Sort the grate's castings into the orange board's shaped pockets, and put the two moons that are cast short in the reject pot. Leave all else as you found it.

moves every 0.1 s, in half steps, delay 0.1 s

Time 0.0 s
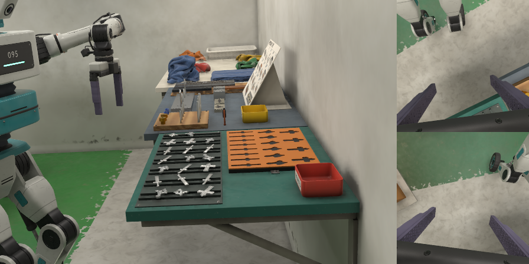C515 R330581548500600500539500592128e259513572 L416591690500600500539500592128e414520766

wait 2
R502504502502502498500
R504510506504504498500e498518494
R509516511508508495500e499534488
R515520515512510495500e501540486
R522524520514512495500e505546484
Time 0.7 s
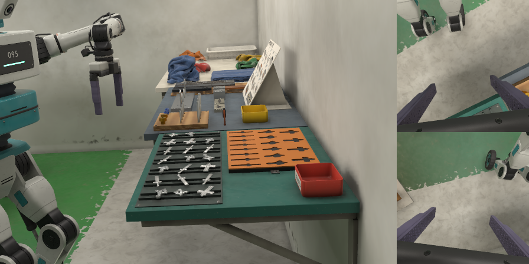C515 R332583550503600504543495590128e259517571 L416591690500600500539500592128e414520766

R530528528516512493500e509556481
R541528533516510493500e518562479
R549528540518510495500e532564476
R558524550518508497500e542562475
R566518555516504497500e554560476
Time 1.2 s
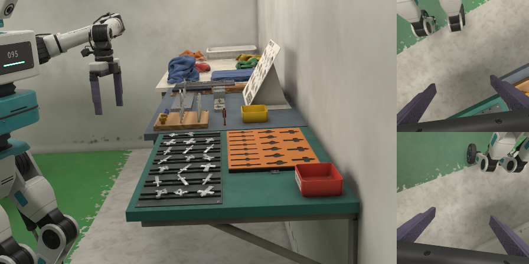C515 R343591560510598519551478583128e263532566 L416591690500600500539500592128e414520766

R573512561514500499500e566556477
R577504566510498501500e579544480
R579494568504494502500e587526484
R575486569500490504500e595516489
R571480565496490504500e598504495
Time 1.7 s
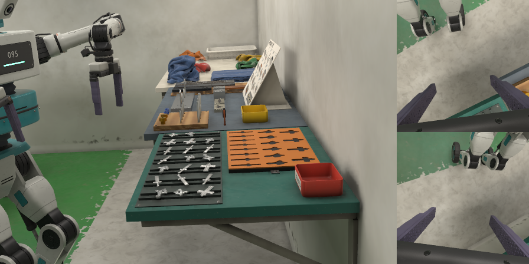C515 R364592577508596528550472582128e283546560 L416591691500600500539500592128e414520765

R565476561490490503500e590486499
R556472558486488503500e589478505
R550470550482490503500e583468510
R543470541480492501500e573464513
R535470534482494501500e561464516 Le500500500
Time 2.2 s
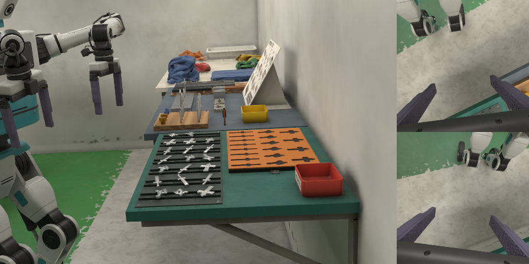C515 R380585593501599516542485589128e309542560 L416591690500600500539500592128e414520766

R526474526484494501500e549462516
R522478520484496499500e535468513
R515482515488498499500e527474512
R509488509492498501500
R504494504
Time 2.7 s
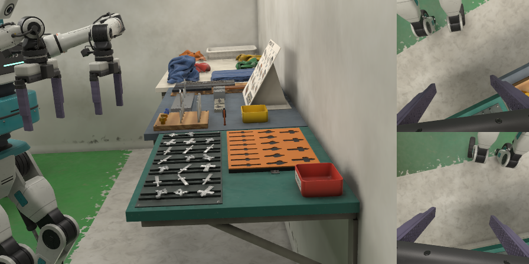C515 R386578599500600501539499592128e322532565 L416591691500600500539500592128e414520765

hold
R500500500500500498500
R500500500
R500500500500500500500
L504498504500500500472
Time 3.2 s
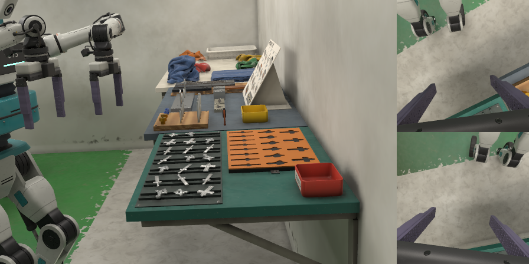C515 R387578599500600500539500592128e323531565 L416591690500600500539500592128e414520766

L513490515
L526478526
L539468539
L546464551
L548462555
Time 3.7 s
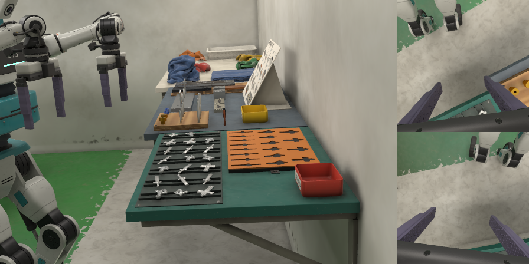C515 R387578599500600500539500592128e323532565 L423585698500600500539500592100e412520771

L546464549
L537472537
L524482524
hold
hold
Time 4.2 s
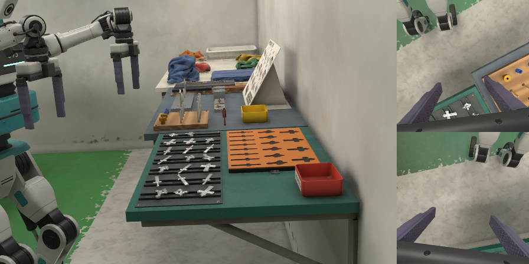C515 R387578599500600500539500592128e323532565 L432578708500600500539500592100e409520779

hold
L500500500
hold
B500500492
B500500478
L500500498 B500500469
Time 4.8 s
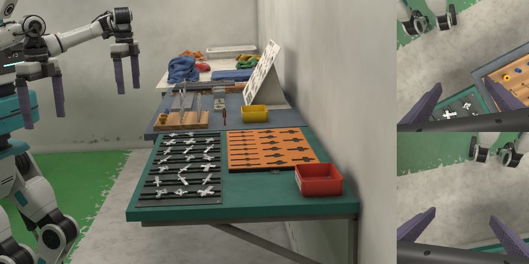C515 R386578599500600500539500592128e322532565 L432578707500600500540500592100e410520778

R498500498 B500500472
B501500486
R502500502 B505500499
B513500506
B523500509
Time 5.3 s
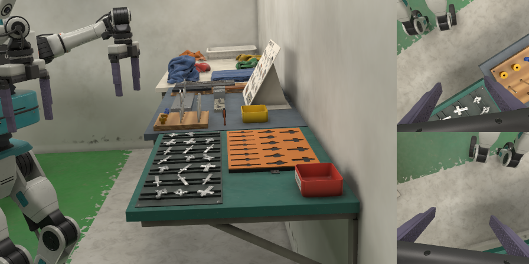C515 R379578593500600500546500589128e313532564 L433578697500600500546500589100e416520770

R502502498 B533500512
B541501515
B548501517
B554501519
B560501521
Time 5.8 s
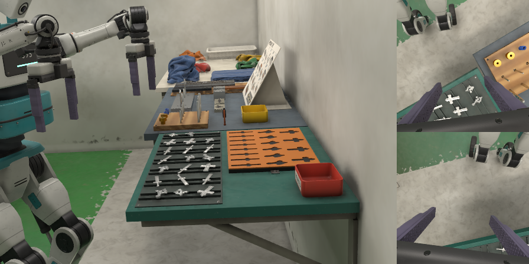C515 R402578588500600500541500591128e337532556 L450578695500600500542500591100e430520767

B563501522
L500502502 B565501523
B566502524
B566502523
B564501522
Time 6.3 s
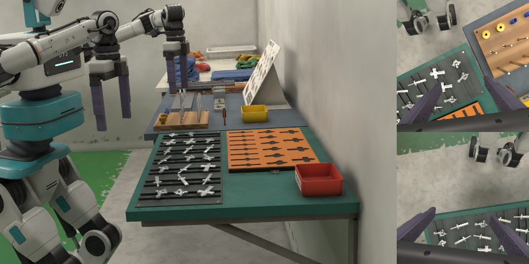C515 R443578582500600500533500594128e382532544 L482578693500600500533500594100e455520762

B561501522
B556501521
B550501518
L500498500 B543501515
B536501512
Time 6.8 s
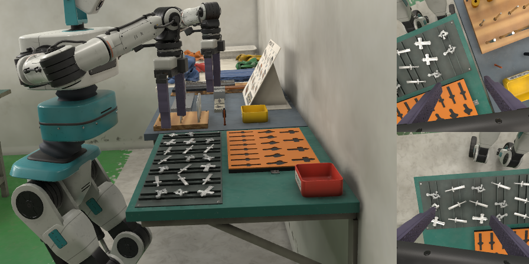C515 R482578580500600500525500597128e424532537 L512578693500600500526500597100e479520760

B527500510
B518500507
B508500503
hold
hold
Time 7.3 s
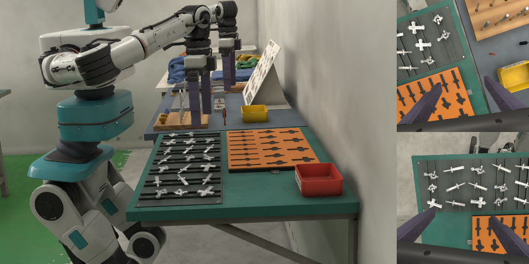C515 R498578579500600500522500597128e441532535 L524578694500600500522500597100e489520760

hold
hold
hold
hold
R494506504500492500460 L492506495500492502460
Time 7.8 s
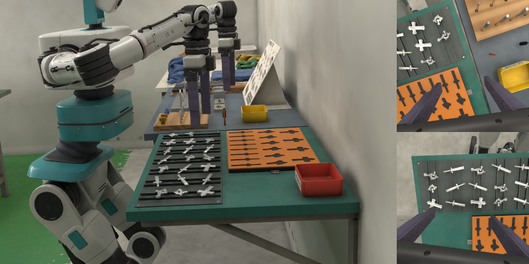C515 R497578580500600500522500597128e440532535 L524578694500600500523500597100e489520760

R489516509500482498460 L483516489500482504460
R479528514500468498460 L470528478501470508460
R467538520500456498500 L458538469501456512500
R460548525500444496500 L445546462499444514469
R456550529502436496460 L438550454497438516500
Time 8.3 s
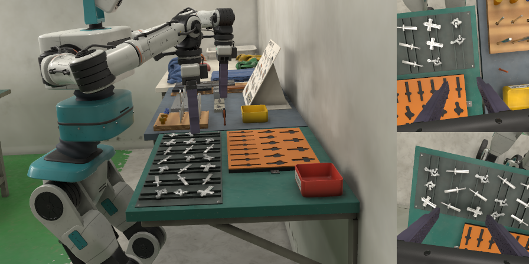C515 R492585583502600500493500600098e438535533 L516585689493600500494500600060e491521758

R452552532502432496460 L436552451495434516500e506510496
R450554534502432496477 L436552449493430517500
R450552534504432496500 L436548447489430515500
R450548534504432498500e477516490 L438548448487430513500
R452544534504434498500 L442544450487434513500
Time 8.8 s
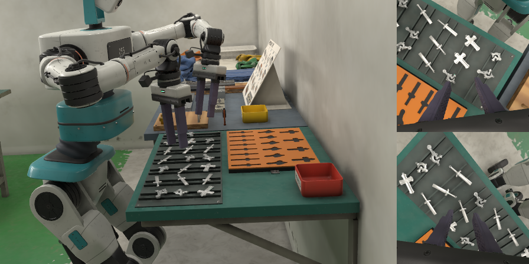C515 R478600593505600504433500574046e431542530 L498599674483597485434500575056e492526757

R456540529504438498500 L448538452487438511500
R462540525504448500500 L459538459486448507500
R471540520504460500500 L468538470488460503500
R483532511502476500500 L481532481494476502500
R490522505500488500500 L491522491496488502500
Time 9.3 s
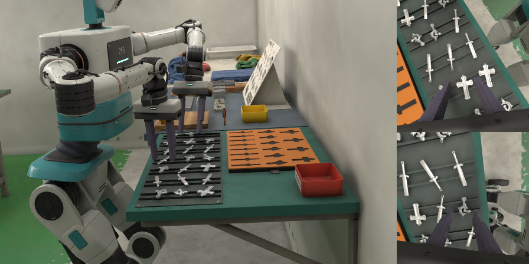C515 R468611600503599510406500534046e428547528 L486610664488594467407500536056e492531759

R498512502
L500502500
hold
hold
R500508500500502500500 L500510502
R500516500 L500518502
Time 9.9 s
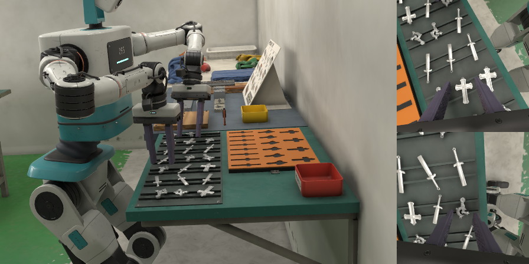C515 R467613600503599510405500531046e427548528 L485612663488593466405500533056e492533759

R500518500500502500500 L500518500e503498492
R502514500 L500514500e502498496
R502510500e498498496 L500510500
R500504500500500500481e498496498 L500504500500500500460
L500502500502500500460
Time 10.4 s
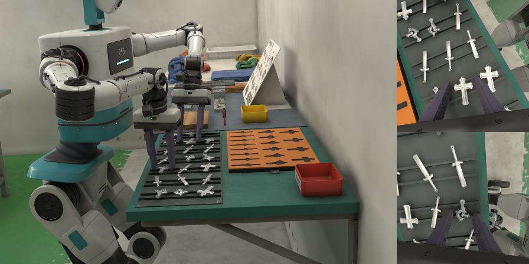C515 R467617600503599510405500532046e427550529 L485617663488593466406500533056e492534759

L500502500502500500460
hold
L500498500498500500460
L500498500498500500490
R500498500 L500498500500500500490
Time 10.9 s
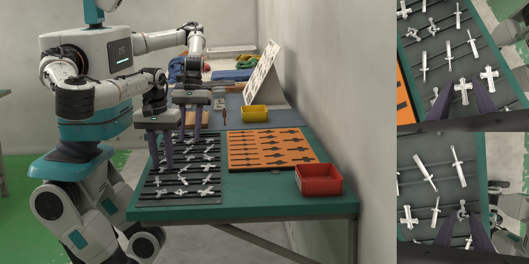C515 R467617600503599510405500532032e427550529 L485617663488593466406500533043e493534758

R502490500500502500492 L502492500500500500490
R506482500500504500500 L506482498500496500500
R524474500500510500500 L526472494500484500500
R548468498500520500504 L551468490500470500500
R576474496500532500500 L581474486500454500500
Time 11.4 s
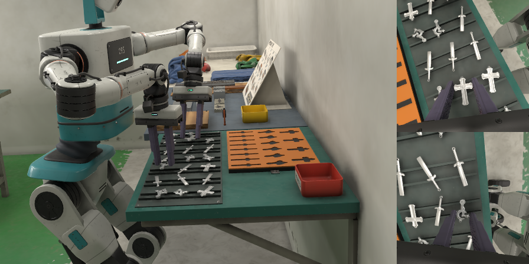C515 R470614600504599509407500536032e429548529 L488613662490593465404500527043e492532759

R600482495500544500500 L607482482500438500500
R618492493500552500500e561494534 L627490479500428498500
R628498493500554498500 L639498478500422498500
R634500492500558496500 L645500477500416498500e527488438
R636500492500560496500 L645500479500414498500
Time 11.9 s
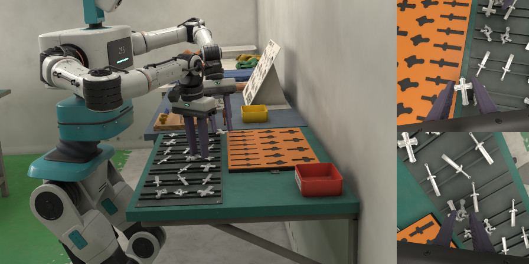C515 R498609598506600507430499571032e444547537 L518609657510594466405499468043e496530752

R636500492500558498500 L645498481500414498500
R636500492498558496500e570492575 L641500482502416498500
R628500493498556496500e562490580 L631500482502422498500
R616500493498550496500e557490586 L619502485502428496500
R598512495498542496500e549496587 L601514488500440496500
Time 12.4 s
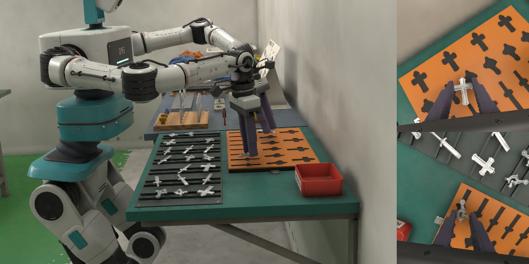C515 R535609596509600503478499598032e464546557 L557609652530594485457499410043e503529727

R580526494498534496500e536504582 L580526492500452496500
R550528494500522496500e524506556 L550528494502470496500
R524522496498510496500 L522522496502486498500
R510512497 L508512499500494498500
R502506500500500500500
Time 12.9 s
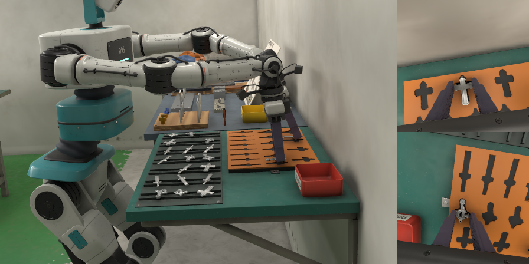C515 R552615595510599499505500600032e473546576 L575614649535594498495500400043e503536707

hold
R500500500
hold
hold
R500502502 L500504500
R500506502500498500500 L500506498
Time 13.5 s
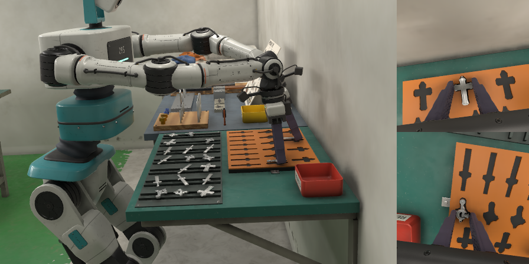C515 R553615595510599500505500600032e473547576 L575614649536593498496500400043e503537707

R500506502 L500506498
R500504500500500500510 L500504500502502500510
hold
L500500500500500500500
hold
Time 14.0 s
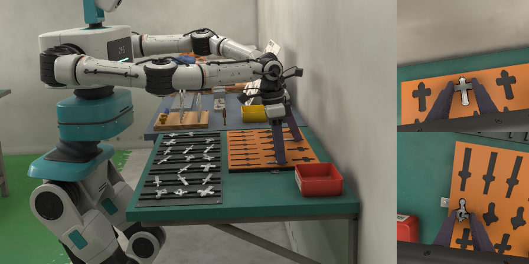C515 R553616595510599500505500600032e473547577 L575616649536593499495500400043e503537706

hold
hold
hold
R500492500 L498492500
R496482498500496500482 L494482498500502500493
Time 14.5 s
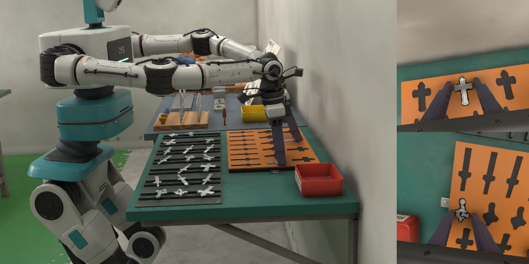C515 R553616595510599500505500600042e473547577 L575615649536593499495500400053e503537706

R476472496500486500500 L481472489500510504500
R453468491500474502500 L462468481500520506500
R425476484500458502500 L438476469501532508500
R398488479500444504500e442502398 L415490460503542512500
R378498473498432506500e430500399 L398498451505550514500
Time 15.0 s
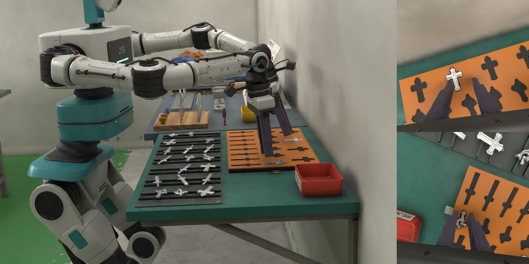C515 R540610593510599502479501598024e467546563 L564609644530595493476500403046e504532710

R368500472498426506500e419500404 L390500448507556516500
R361500470498422506500 L384500448509558515500
R357502468497420508500 L382502447509560515500
R357502468496420506500 L382502449511560515500
R359502470496420506500 L384502450513558513500
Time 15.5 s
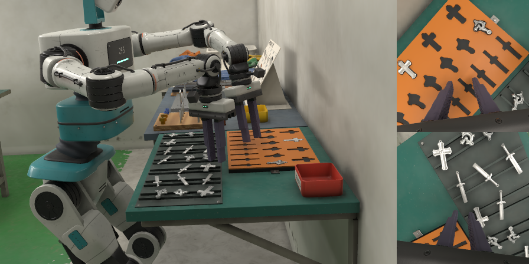C515 R503609585504600503419502559024e444546537 L533609630512599489428501430046e503531709

R365502470496424506500 L390502454513556509500
R374502471496430504500 L399504457513552509500
R394506476496440504500 L415506464511542507500
R418512482496452504500 L436510473508534503500
R449518490498470502500 L461516483506522502500
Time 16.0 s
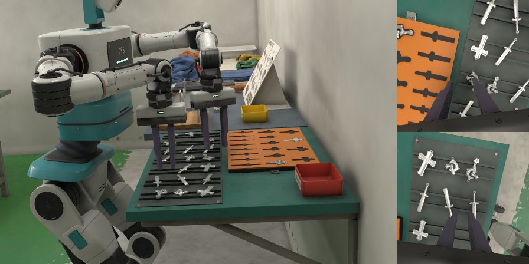C515 R470610577501600501400501498024e417545525 L505610618501600498404500472046e500531695

R475518494500486502500 L481520491502510502500
R490512497 L494514496
hold
hold
R500510500 L500508500
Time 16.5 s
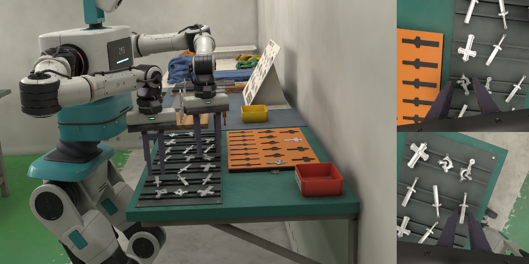C515 R464613576500600501401500488024e410545524 L501613616500600500402500479046e499533691

R502518500498498500500 L500518500
R502518500 L502520500
R500514500 L502516500500498500500
R500510500 L500510500
R500506498500500500476 L498506500500500500481
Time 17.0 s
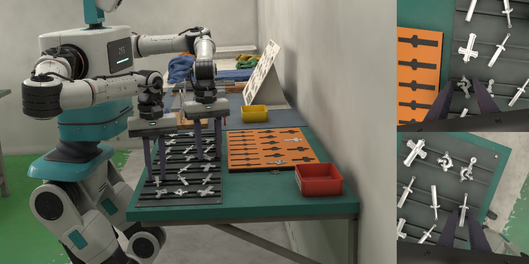C515 R464617576500600500401500487024e411546524 L501617616500600500402500478046e499535690

R500502500
hold
hold
hold
hold
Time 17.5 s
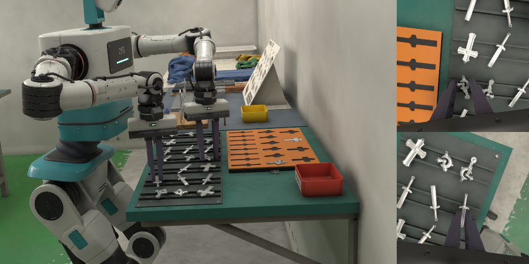C515 R464618576500600500401500487009e411546524 L501618616500600500402500479032e499536690

R500498500 L502498500500500500493
R502490500 L502490502
R508480503500496500500e506488498 L506480506500496500500
R529472516500480500500 L526472524500480500500
R556470530500462500500 L550470546500464500500
R588474546500442500500 L577476568500446500500e515478561
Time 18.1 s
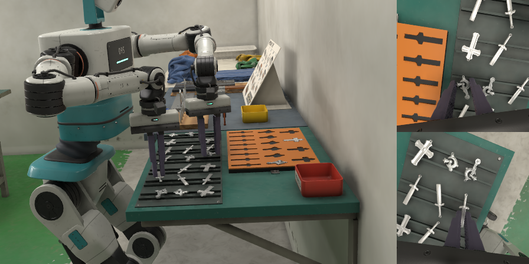C515 R467614578500600500402500481009e415545524 L504614619500600500404500472032e500533693

R610482556500428498500 L597484585500432502500e513480569
R623492563500420498500 L607490594502426502500e511494567
R627498565500416498500 L612496598502422500500e509504562
R625500565500416498500 L612502598502422498500e504502554
R621502563502418496500 L607504596502426498500
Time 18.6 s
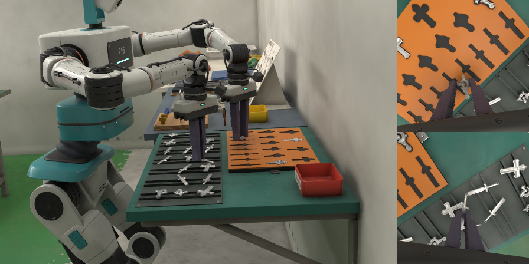C515 R497610593499600500437499422009e446546539 L531610642499600500440500420032e504530711

R608514554502428496500 L594514583500434498500
R589528544500442496500 L575526567500446500500
R558530526500462496500 L547526543502466500500
R529522512500482496500 L522520520502484498500
R510512501 L508510505
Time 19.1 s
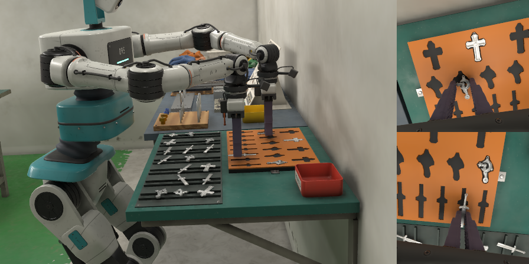C515 R523614607499600500493500400009e465547560 L554614663498600500493500400032e504535717

hold
R500502500502500500500
L498500498500500500500
hold
hold
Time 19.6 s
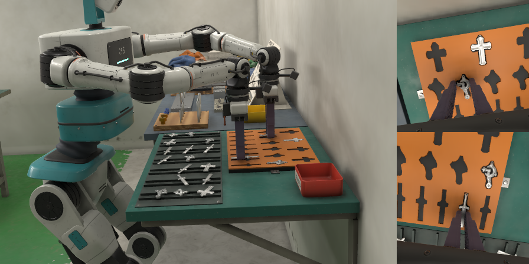C515 R525616607500600500495500400009e465548560 L555616663500600500495500400032e504535717

R500504498 L500502498
R498506498498500500500 L502504498
R498506500 L502504498
R500504502500500500513 L500504500500498500510
Re500490498
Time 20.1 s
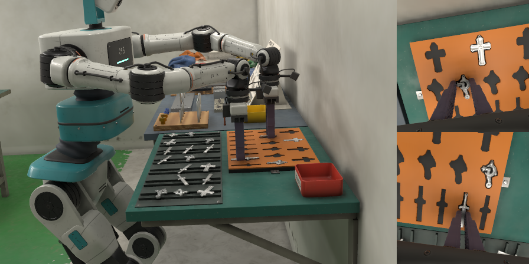C515 R524617607500600500495500400009e465548560 L555616663500600500495500400032e504536717

L500500500500500500500
hold
R500498498 L500498500
R500490498 L498490500
R496480496500504500503 L494480502500504500504
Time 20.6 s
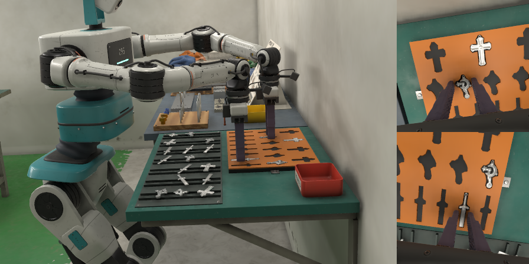C515 R525617607500600500495500400022e465547560 L555616663500600500496500400042e504536717

R483472487500514500500 L475472510500516500500
R470470474500524500500 L449470520500530500500
R455478459500538500500 L422478532500544500500
R440490446500550502500 L401490539500558500500
R431496439500556502500 L385496545500568502500
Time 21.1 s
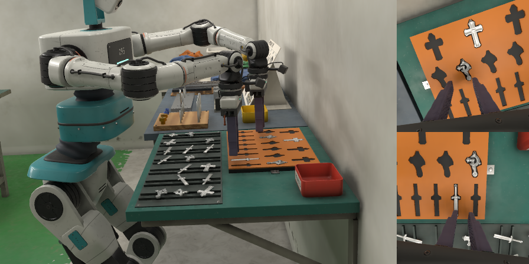C515 R518610601501600500476500403025e460545552 L544610667501600500474501403046e503530729

R427498437500560502500 L375500549500572504500e472484584
R425502435500562502500 L371500550500574502500
R425502433500564502500 L371502550502574502500
R427500435500562502500 L375502549502572504500
R431502439500558502500 L383502547502568504500
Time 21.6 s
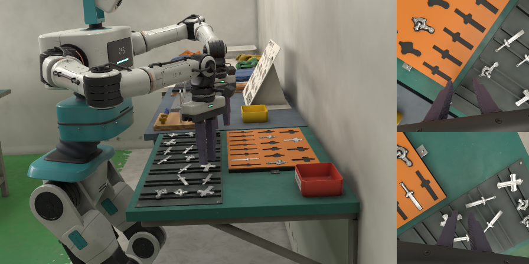C515 R498610583501600500427500432025e440545535 L510610681502600500419501442046e495527753

R440508448500548502500 L399506540500558502500e473504540
R453512459500538502500 L420512532500546502500e478502532
R472516476498524502500 L451518520502530504500
R487518489498512502500 L477520510502514504500
R496512494500504502500 L492512503
